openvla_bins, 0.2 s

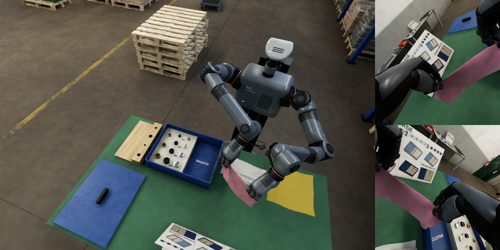R 208 193 1022, -4 65 76, -84 39 -39, 0, tips 17 41 122, 25 62 123, 6 54 125, -13 54 121. L 303 306 926, -3 65 76, 84 -40 38, 0, tips 18 -43 124, 25 -59 123, 6 -51 126, -13 -50 121. Base. Camera 1985, 3 -65 -76

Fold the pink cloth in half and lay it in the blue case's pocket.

123 146 118 130 116 112 0 128 128 128 128 128 128 128 128 128 128 128 128 133 141 124 129 116 115 0 128 128 128 128 128 128 128 128 128 128 128 128 128 128 128
